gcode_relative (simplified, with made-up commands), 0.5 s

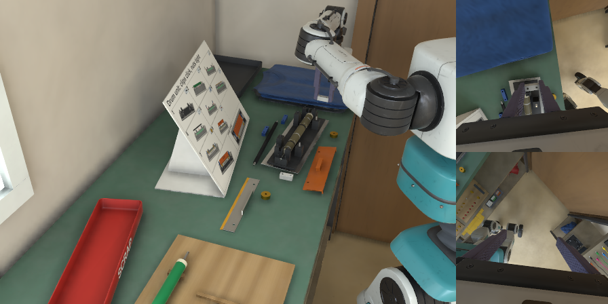R 290 -331 321, 0 0 -100, 0 -100 0, 128. L 604 71 93, 0 0 -100, -64 -76 0, 35. Base. Camera -620 752 782, 80 -24 -55, -28 -96 1

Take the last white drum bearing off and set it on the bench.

T2 G91 G1 X-11.5 Y-48.8 Z-57.9 A0.0 B-0.3 C4.0 S25.3
